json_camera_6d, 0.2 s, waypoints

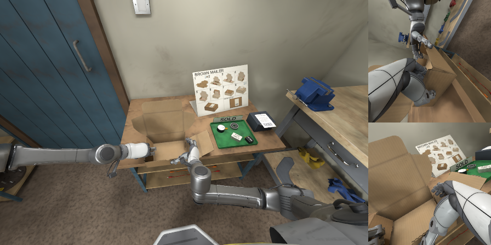R -25 146 716, -68 7 73, 55 -61 57, 104, tips 7 -23 126, 25 126 126, 6 126 127, -11 126 123. L -195 158 722, 3 18 98, -99 17 0, 16, tips 16 -36 132, 25 -70 134, 6 -68 133, -11 -46 61. Base. Head -9 46. Camera 673, 0 -70 -72
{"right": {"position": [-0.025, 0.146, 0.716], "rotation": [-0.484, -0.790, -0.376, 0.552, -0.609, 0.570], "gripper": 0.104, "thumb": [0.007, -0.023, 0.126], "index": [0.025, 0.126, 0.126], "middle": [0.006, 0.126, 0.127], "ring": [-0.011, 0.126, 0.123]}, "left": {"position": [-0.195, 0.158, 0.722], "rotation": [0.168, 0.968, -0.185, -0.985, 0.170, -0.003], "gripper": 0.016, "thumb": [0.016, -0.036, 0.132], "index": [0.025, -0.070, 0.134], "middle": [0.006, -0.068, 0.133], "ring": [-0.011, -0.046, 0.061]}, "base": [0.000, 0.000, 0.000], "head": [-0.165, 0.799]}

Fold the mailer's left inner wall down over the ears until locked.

{"right": {"position": [-0.023, 0.146, 0.719], "rotation": [-0.482, -0.793, -0.373, 0.553, -0.606, 0.572], "gripper": 0.103, "thumb": [0.007, -0.024, 0.126], "index": [0.026, 0.126, 0.127], "middle": [0.006, 0.126, 0.127], "ring": [-0.011, 0.127, 0.123]}, "left": {"position": [-0.198, 0.177, 0.740], "rotation": [0.158, 0.967, -0.200, -0.977, 0.124, -0.171], "gripper": 0.002, "thumb": [0.020, -0.067, 0.118], "index": [0.023, -0.054, 0.130], "middle": [0.006, -0.056, 0.128], "ring": [-0.011, -0.046, 0.061]}, "base": [0.000, 0.000, 0.000], "head": [-0.165, 0.799]}
